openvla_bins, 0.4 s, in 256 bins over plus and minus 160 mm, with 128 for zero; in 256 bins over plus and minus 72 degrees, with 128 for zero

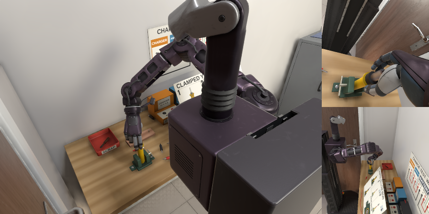R -85 139 805, 5 82 58, 5 57 -82, 37, tips 12 14 105, 20 64 106, 6 64 106, -8 33 56, -18 32 50. Base. Camera 697, -6 -81 -58

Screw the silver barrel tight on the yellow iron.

128 128 128 123 64 83 117 128 128 128 128 128 128 128 128 128 128 128 128 128 128 128 128 128 128
